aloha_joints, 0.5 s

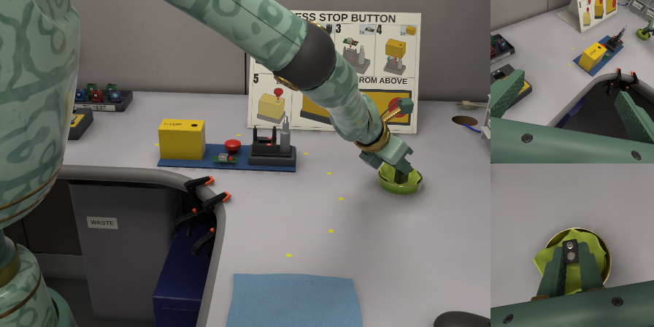R joints 9 56 -29 51 20 -30 -90, 367 -726 46, 40 -58 -71, -82 -57 1, 16. L joints 12 43 -31 130 -139 55 -26, 393 88 285, 44 -75 -49, -85 -52 4, 110. Torso joints 416. Base. Camera -666 -450 625, 87 4 -49, 5 -100 0
[0.207, 0.757, -0.538, 2.266, -2.422, 0.955, -0.451, 1.00, 0.160, 0.981, -0.515, 0.894, 0.347, -0.525, -1.563, 0.15, 0.416, 0.000, 0.000, 0.000]

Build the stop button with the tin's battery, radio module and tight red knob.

[0.206, 0.758, -0.537, 2.266, -2.421, 0.954, -0.452, 1.00, 0.047, 1.087, -0.460, 1.115, 0.416, -0.672, -1.458, 0.00, 0.416, 0.000, 0.000, 0.000]
